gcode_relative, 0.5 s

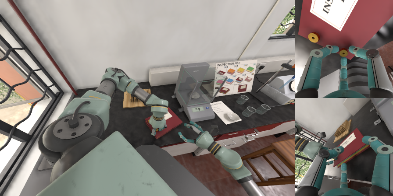R 466 88 979, 20 97 -15, 16 -19 -97, 69, tips 0 -8 147, 53 28 147, -51 30 147. L 348 223 922, 0 0 -100, 71 -71 0, 31, tips 0 23 146, 20 -12 146, -20 -12 146. Base. Head 43 45. Camera 85 56 1526, 51 48 -71, 68 -73 0

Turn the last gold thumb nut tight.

T2 G91 G1 X0.0 Y-0.5 Z-0.1 A-0.2 B-0.6 C60.6 S30.3
